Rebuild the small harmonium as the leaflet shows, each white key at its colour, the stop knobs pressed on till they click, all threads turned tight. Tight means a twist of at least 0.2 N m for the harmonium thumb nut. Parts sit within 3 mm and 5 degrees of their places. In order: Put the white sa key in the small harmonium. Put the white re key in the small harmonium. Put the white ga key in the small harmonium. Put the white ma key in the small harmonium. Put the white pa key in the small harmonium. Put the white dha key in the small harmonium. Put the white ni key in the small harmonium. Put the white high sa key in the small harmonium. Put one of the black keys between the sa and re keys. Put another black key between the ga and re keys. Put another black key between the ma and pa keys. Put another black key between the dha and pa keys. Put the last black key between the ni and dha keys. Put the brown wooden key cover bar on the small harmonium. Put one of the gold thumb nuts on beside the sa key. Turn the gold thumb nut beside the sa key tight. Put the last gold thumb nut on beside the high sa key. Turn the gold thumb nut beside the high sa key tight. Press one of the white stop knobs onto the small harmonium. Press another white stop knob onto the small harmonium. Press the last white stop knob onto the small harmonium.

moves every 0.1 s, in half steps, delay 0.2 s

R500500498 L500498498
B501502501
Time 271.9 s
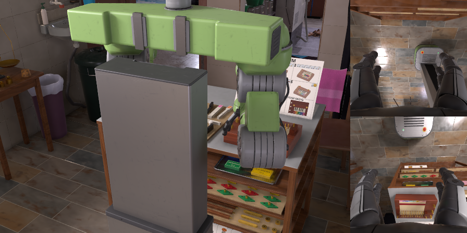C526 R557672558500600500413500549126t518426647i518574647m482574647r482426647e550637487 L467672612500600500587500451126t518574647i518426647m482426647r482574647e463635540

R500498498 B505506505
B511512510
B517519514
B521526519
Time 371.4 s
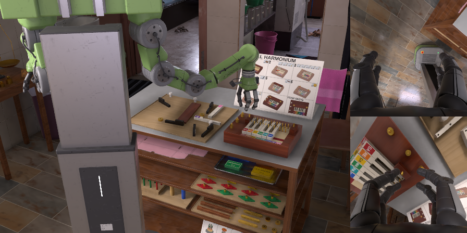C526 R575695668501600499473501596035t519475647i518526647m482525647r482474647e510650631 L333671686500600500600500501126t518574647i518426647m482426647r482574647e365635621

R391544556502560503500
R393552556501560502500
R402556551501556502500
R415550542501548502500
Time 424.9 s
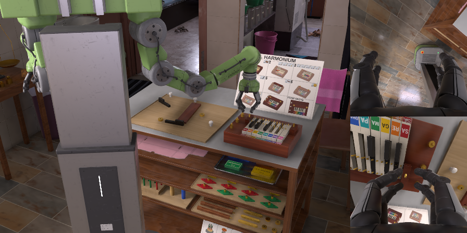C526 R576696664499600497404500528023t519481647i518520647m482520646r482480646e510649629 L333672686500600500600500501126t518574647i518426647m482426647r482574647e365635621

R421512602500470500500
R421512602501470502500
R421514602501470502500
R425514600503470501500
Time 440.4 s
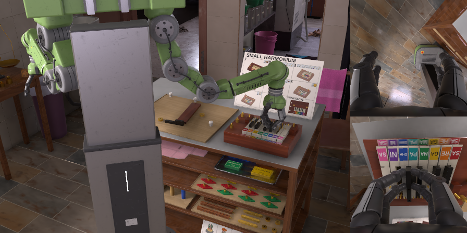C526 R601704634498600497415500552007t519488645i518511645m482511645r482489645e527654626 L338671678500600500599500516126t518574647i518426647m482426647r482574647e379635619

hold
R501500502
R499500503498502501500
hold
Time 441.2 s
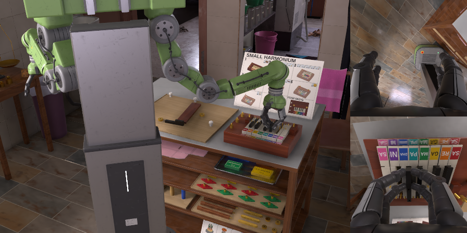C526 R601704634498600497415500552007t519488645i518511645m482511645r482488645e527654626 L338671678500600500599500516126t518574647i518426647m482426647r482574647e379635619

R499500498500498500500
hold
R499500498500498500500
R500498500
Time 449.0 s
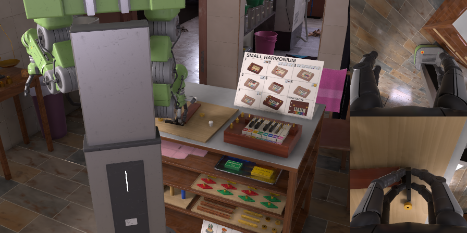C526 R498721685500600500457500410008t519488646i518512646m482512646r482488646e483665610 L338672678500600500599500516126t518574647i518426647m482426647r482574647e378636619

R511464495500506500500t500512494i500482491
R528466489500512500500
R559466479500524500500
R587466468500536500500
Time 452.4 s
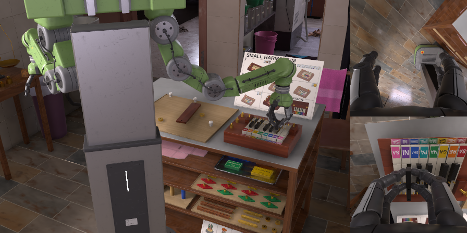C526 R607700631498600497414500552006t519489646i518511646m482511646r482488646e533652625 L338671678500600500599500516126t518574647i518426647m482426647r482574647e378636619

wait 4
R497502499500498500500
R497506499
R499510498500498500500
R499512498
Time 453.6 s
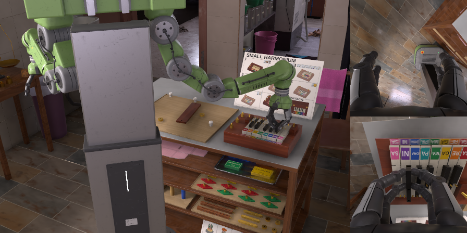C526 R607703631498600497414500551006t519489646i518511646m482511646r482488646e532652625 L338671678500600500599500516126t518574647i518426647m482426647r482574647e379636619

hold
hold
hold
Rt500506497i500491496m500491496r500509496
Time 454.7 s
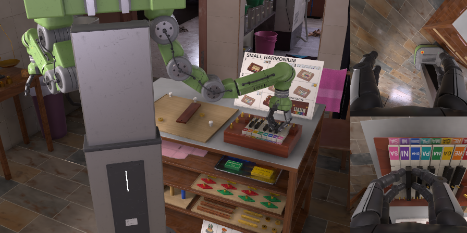C526 R607705631498600497414500551011t519487646i518514646m482513646r482486646e532653625 L338671678500600500599500516126t518574647i518426647m482426647r482574647e378636619

Rm500509500
Rm500509501
R497496499i500503501m500509502
R497488499
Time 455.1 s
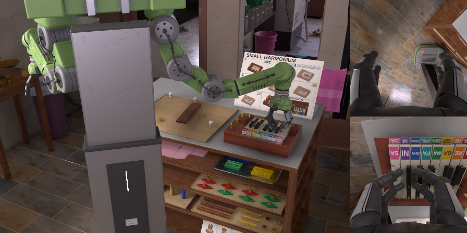C526 R607705631498600497414500551021t519481646i518518646m482517645r482481646e532653625 L338671678500600500599500516126t518574647i518426647m482426647r482574647e379636619

R497482499m500507502
R497480499i500501500
R499484498i500500499m500497500
R497492499t499499501i500499500m500495500
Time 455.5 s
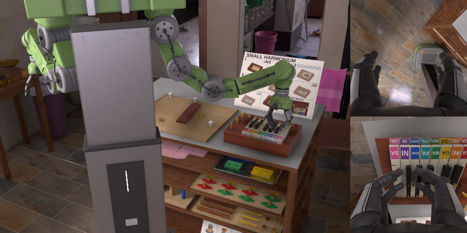C526 R607703631498600497414500551024t519481646i518520647m482524647r482480646e532652625 L338671678500600500599500516126t518574647i518426647m482426647r482574647e378636619

hold
hold
hold
R491494504t500495500i500506500m500505500r500494501
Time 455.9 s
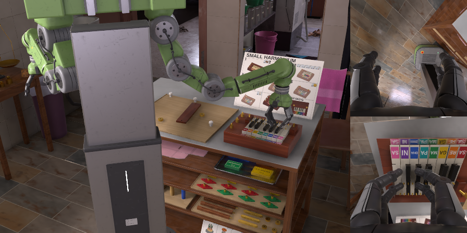C526 R606701631498600497414500551024t519480647i518520646m482522647r482480646e532652625 L338671678500600500599500516126t518574647i518426647m482426647r482574647e378636619

R478488515t500489500i500511500m500511500r500488501
R456484534499498498500t500484500i500516500m500516500r500484500
R434484553t500483500i500518500m500518500r500482500
R417484568502496499500t500482500i500519500m500519500r500481500
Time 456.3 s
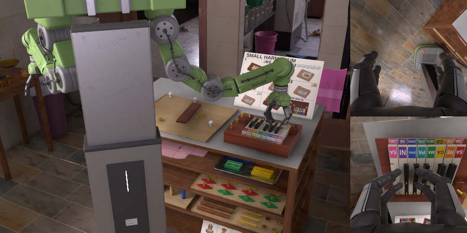C526 R605700632498600497414500551029t518477647i518522647m482522647r482478647e531652626 L338671678500600500599500516126t518574647i518426647m482426647r482574647e378636619

R412484575503496501500t500485500i500516500m500516500r500484500
R410486576
R410490576501498502500
R410494576501496502500
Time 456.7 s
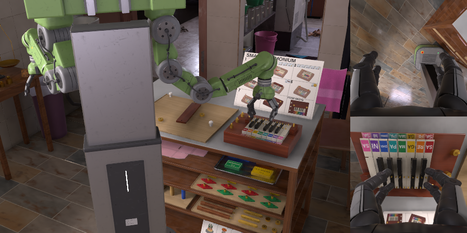C526 R589696646500600498413501549076t518454647i518545647m482546647r482455647e518656629 L338671678500600500599500516126t518574647i518426647m482426647r482574647e378636619

R408498577
R408504577502496504500
R408510577504496503500
R410518576
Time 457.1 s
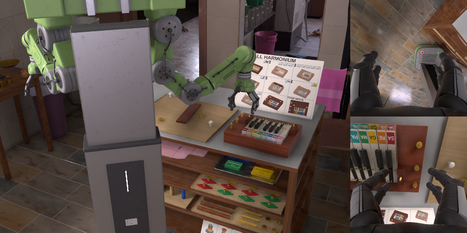C526 R570695663500600497412502547084t518449647i518550647m482550647r482450647e506658631 L338671678500600500599500516126t518574647i518426647m482426647r482574647e379636619

R409524574503496501500
R408530577
R408534577501496502500
R408536577
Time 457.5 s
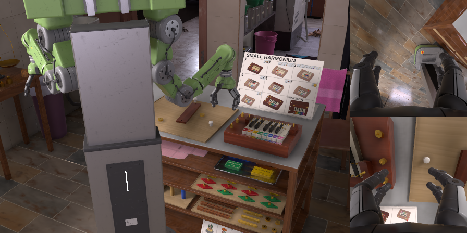C526 R551698680500600498410501544084t518449647i518550647m482550647r482450647e497662632 L338672678500600500599500516126t518574647i518426647m482426647r482574647e379636619

R410536576503498501500
R410536576503496501500
R412534575504496503500
R417530568
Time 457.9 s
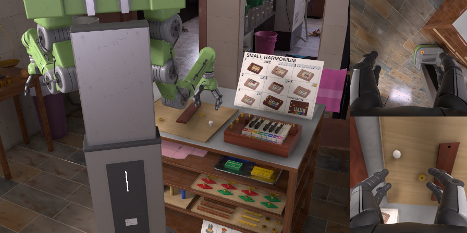C526 R532706696501600498410502543084t518449647i518550647m482550647r482450647e493666635 L338672678500600500599500516126t518574647i518426647m482426647r482574647e379636619

R428524558504498500500
R449516542
R471510523503498501500
R487504510
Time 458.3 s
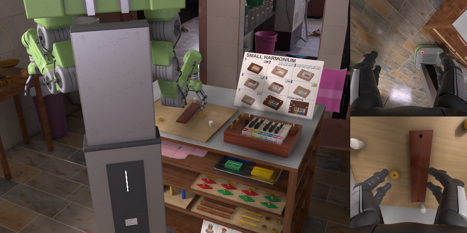C526 R515713711501600499409501541084t518449647i518550647m482550647r482450647e491667640 L338672678500600500599500516126t518574647i518426647m482426647r482574647e379636619

hold
hold
R501498497
hold
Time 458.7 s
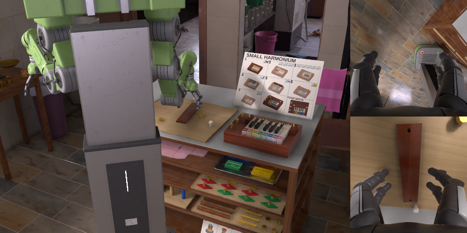C526 R511714715501600499408501540084t518449647i518550647m482550647r482450647e491667642 L338672678500600500599500516126t518574647i518426647m482426647r482574647e379636618

R499498503
R499498507
R498498510
R498498510
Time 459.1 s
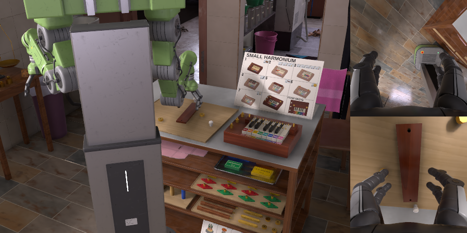C526 R511714715500600500408500540084t518449647i518550647m482550647r482450647e491667642 L338672678500600500599500516126t518574647i518426647m482426647r482574647e379636619

hold
R500500500
hold
hold
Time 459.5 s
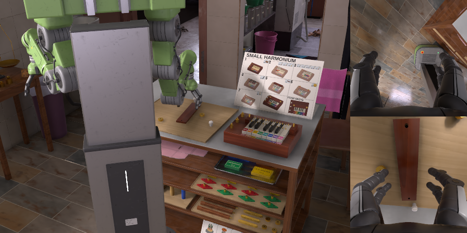C526 R511714717500600500408500540084t518449647i518550647m482550647r482450647e491666644 L338672678500600500599500516126t518574647i518426647m482426647r482574647e379636619

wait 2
R502498499
hold
R501500497
R501500497
hold
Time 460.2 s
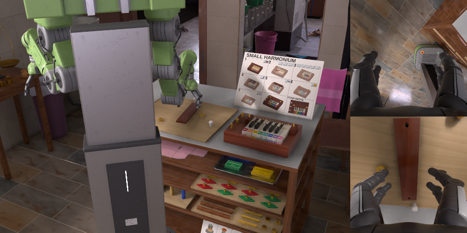C526 R511714717500600500408500540084t518449647i518550647m482550647r482450647e491666644 L338672678500600500599500516126t518574647i518426647m482426647r482574647e379636619

hold
R501512497t500507500i500495500m500496500r500505500
R501526497t500512500i500490500m500490500r500510500
R500538496501500502500t500512500i500489500m500489500r500511500
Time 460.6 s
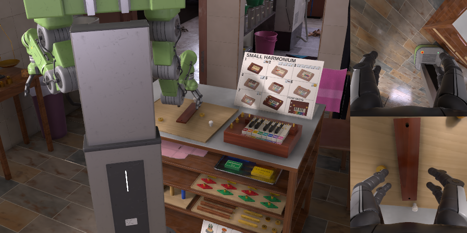C526 R511714717500600500408500540084t518449647i518550647m482550647r482450647e491666644 L338672678500600500599500516126t518574647i518426647m482426647r482574647e379636619

R501540497i500489500m500489500r500511500
R501530497i500495500m500490500r500505500
R501514497t500504500i500495500m500495500r500505500
R501506497t500501499i500499499m500499499r500501499
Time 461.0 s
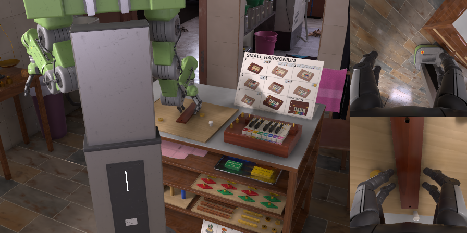C526 R511723717499600500408500540060t518462647i518538647m482539647r482462647e491667643 L338672678500600500599500516126t518574647i518426647m482426647r482574647e379636619

Rt500507498i500490498m500491498r500510498
Rt500513497i500480496m500480496r500521496
Rt500518496i500474493m500474493r500527493
R499500498t500510498i500485497m500485497r500516497
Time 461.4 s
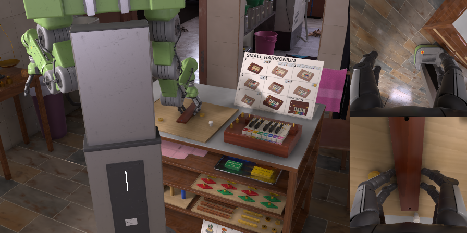C526 R511724717500600500408500540054t518465646i518535646m482535646r482464646e491667642 L338672678500600500599500516126t518574647i518426647m482426647r482574647e379636619

Rt500507499i500489498m500489498r500512498
Rt500505499i500492499m500492499r500509499
Rt500504499i500494499m500494499r500507499
Rt500503499i500495499m500495499r500506499
Rt500503500i500496500m500496500r500505500
R501498497t500505499i500492499m500492499r500508499
R501490497t500513498i500482496m500482496r500519496
R501478497t500521494i500470490m500470490r500531490
R510468493500504500500t500523493i500468489m500468489r500533489
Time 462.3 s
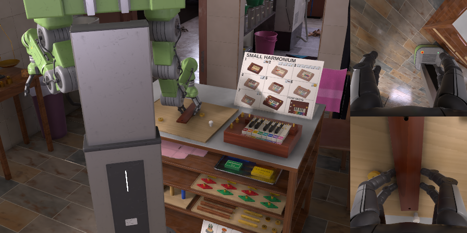C526 R511724716500600500408500540050t518466646i518533646m482533646r482467646e491667642 L338672678500600500599500516126t518574647i518426647m482426647r482574647e379636619

R521462483500510500500
R545458465500524500500m500468489
R571456449500538500500i500468489
R587454436500546500500
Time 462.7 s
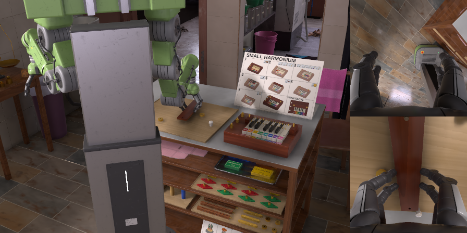C526 R513718715500600500410499543048t518468646i518532646m482532646r482468646e492667642 L338672678500600500599500516126t518574647i518426647m482426647r482574647e379636619

R595454430499550498500
R599456429497552499500
R601456428497554499500
R601458428497554499500
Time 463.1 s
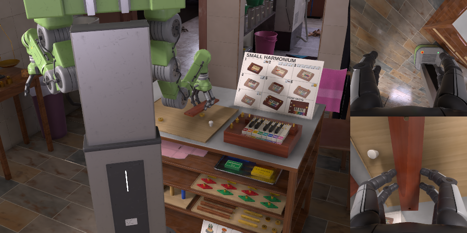C526 R530708702500600501427499569048t518468646i518532646m482532646r482468646e494667637 L338671678500600500599500516126t518574647i518426647m482426647r482574647e379636619

R598462427498552501500
R600466426498552501500
R601470428499552498500
R601478428499552498500
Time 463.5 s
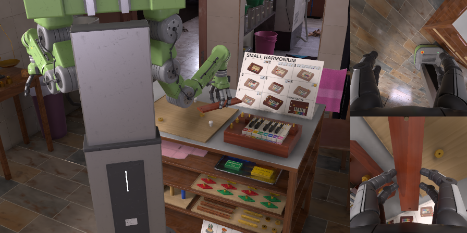C526 R549701689500600501455499589048t518468646i518532646m482532646r482468646e500664636 L338672678500600500599500516126t518574647i518426647m482426647r482574647e379636619

R600484426497554499500
R598492427497554499500
R598496427499552498500
R598502427499552498500
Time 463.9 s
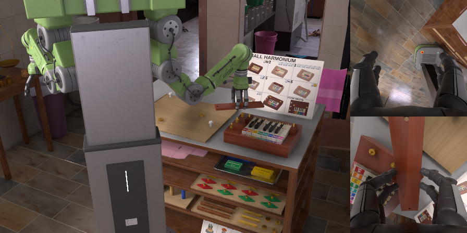C526 R572695672499600501497499600048t518468646i518532646m482532646r482468646e511660635 L338671678500600500599500516126t518574647i518426647m482426647r482574647e379636619

R595504429499550498500
R582506439499544498500
R565508449498536496500
R542508467498524496500
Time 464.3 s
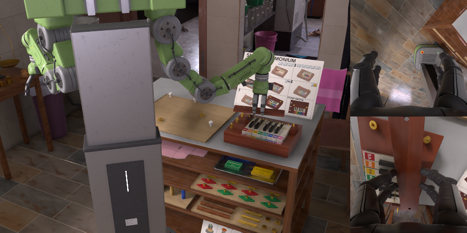C526 R593696657499600501534500594048t518468646i518532646m482532646r482468646e524658634 L338671678500600500599500516126t518574647i518426647m482426647r482574647e378636619

R521508483501512497500
R507504492
hold
R499498498499500498500
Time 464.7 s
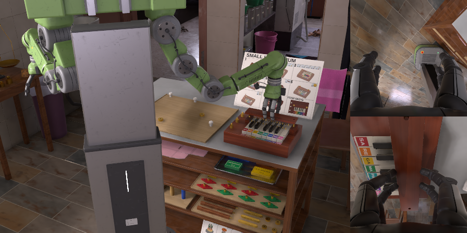C526 R603698649499600500551500586048t518468646i518532646m482532646r482468646e531656632 L338671678500600500599500516126t518574647i518426647m482426647r482574647e378636619

hold
hold
hold
hold
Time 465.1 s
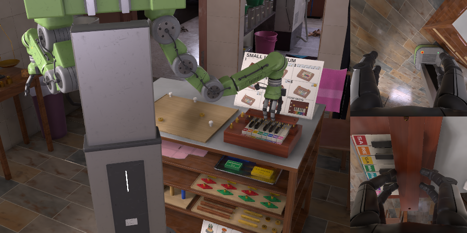C526 R603699649500600500552500586048t518468646i518532646m482532646r482468646e531656632 L338671678500600500599500516126t518574647i518426647m482426647r482574647e378636619

hold
hold
hold
R496498497
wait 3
R496498497
R495500498500502500500
R495502498
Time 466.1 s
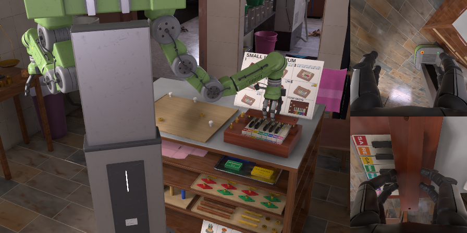C526 R603699649500600500552500586048t518468646i518532646m482532646r482468646e531656632 L338671678500600500599500516126t518574647i518426647m482426647r482574647e378636619

R496504497
R496508497
R498512496
R497514499
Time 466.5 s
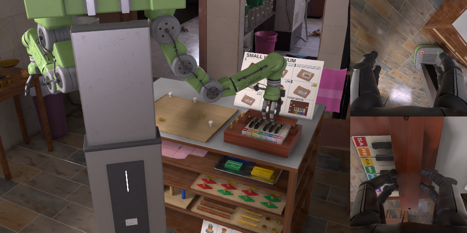C526 R603700649500600500552500585048t518468646i518532646m482532646r482468646e530657631 L338671678500600500599500516126t518574647i518426647m482426647r482574647e378636619

R497520499
R497522499
R496524497
hold
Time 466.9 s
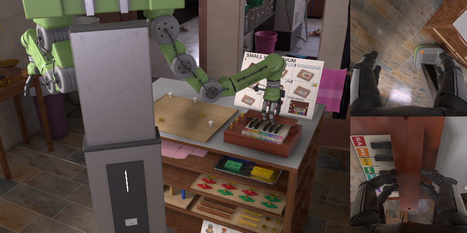C526 R603700649501600500552499585048t518468646i518531646m482532646r482468646e530657631 L337672678500600500599500516126t518574647i518426647m482426647r482574647e379636619

hold
R497510499
R497500499
R499492498
R496486497
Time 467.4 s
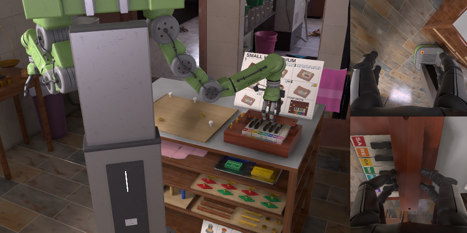C526 R603700649501600500552499585047t518468646i518532646m482532646r482468646e530657631 L337672678500600500599500516126t518574647i518426647m482426647r482574647e378636619

R496486497
hold
hold
hold
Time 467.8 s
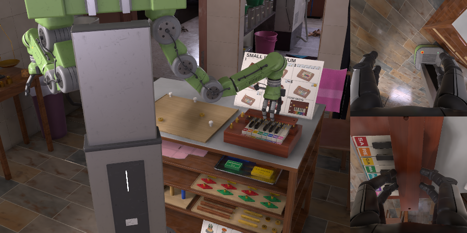C526 R603699649500600500552500585048t518468646i518531646m482532646r482468646e530656631 L338671678500600500599500515126t518574647i518426647m482426647r482574647e379636619

hold
hold
hold
hold
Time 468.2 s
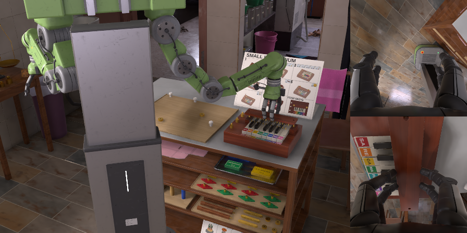C526 R602698649500600500552500585048t518468646i518531646m482532646r482468646e530656631 L338671678500600500599500516126t518574647i518426647m482426647r482574647e378636619

R497502499
R500506500
R500510500
R499512498
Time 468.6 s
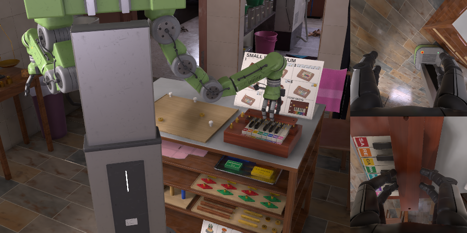C526 R602699649500600500552500585048t518468646i518531646m482532646r482468646e530656631 L338671678500600500599500516126t518574647i518426647m482426647r482574647e378636619

R499514498
R496520497
R496522497
hold
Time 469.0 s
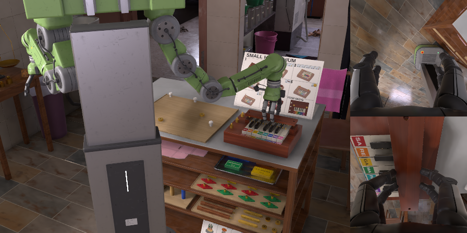C526 R603700649501600500552499585048t518468646i518531646m482532646r482468646e530656631 L338672678500600500599500516126t518574647i518426647m482426647r482574647e379636619

R499524498
hold
R496522497
hold
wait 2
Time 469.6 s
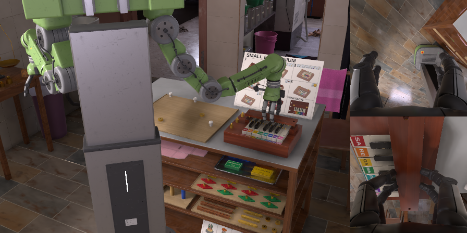C526 R603700649501600500552499585048t518468646i518531646m482531646r482468646e530657631 L337672678500600500599500516126t518574647i518426647m482426647r482574647e378636619

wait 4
R496510497
R496502497
R498500496
hold
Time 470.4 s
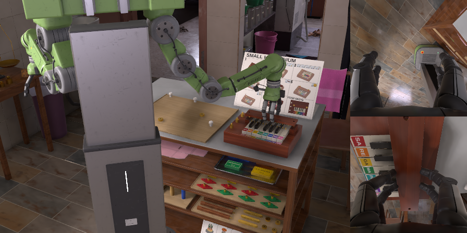C526 R603700649501600500552499585048t518468646i518531646m482532646r482468646e530657631 L337672678500600500599500516126t518574647i518426647m482426647r482574647e378636619

R498500496500498500500
R499500498
R497500499500500500500
R498498501500502500500
